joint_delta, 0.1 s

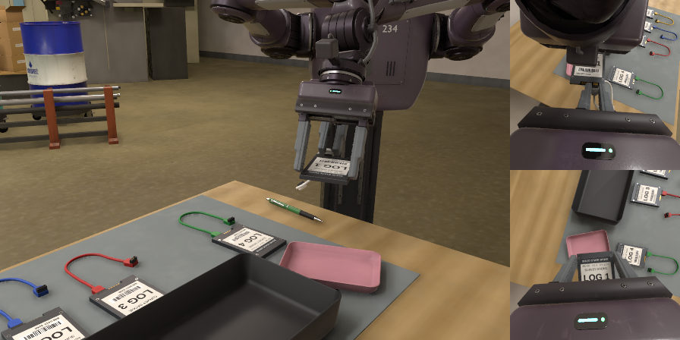R joints 110 21 -103 69 -79 -8 -24, 682 -161 995, 46 -16 -87, -33 -95 1, 69. L joints 114 -2 -104 86 -62 -20 160, 583 -145 998, 70 -21 -68, -31 -95 -2, 13. Torso joints 641. Camera 1346 -236 1222, -94 -4 -33, -4 100 0

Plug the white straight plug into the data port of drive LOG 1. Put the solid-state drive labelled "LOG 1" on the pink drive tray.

R500499500500498502500490 L498498498490505498495487
